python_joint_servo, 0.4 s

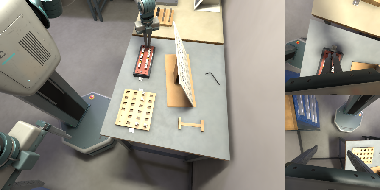R joints 101 57 -77 138 -69 101 -97, 393 -261 1074, 0 0 -100, 0 100 0, 128. L joints 66 84 -80 124 80 -80 -13, 416 466 851, 0 0 -100, 82 58 0, 8. Torso joints 688. Base. Camera 677 -181 1540, -21 40 -89, 93 37 -5
right.servo_j([1.766, 1.003, -1.336, 2.407, -1.200, 1.754, -1.691])
right.gripper.move(0.128)
left.servo_j([1.155, 1.457, -1.405, 2.170, 1.394, -1.393, -0.229])
left.gripper.move(0.008)
torso.move(0.688)
base.move(0.000, 0.000, 0.000)

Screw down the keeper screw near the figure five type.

left.servo_j([1.136, 1.453, -1.386, 2.170, 1.390, -1.398, -1.297])
left.gripper.move(0.000)
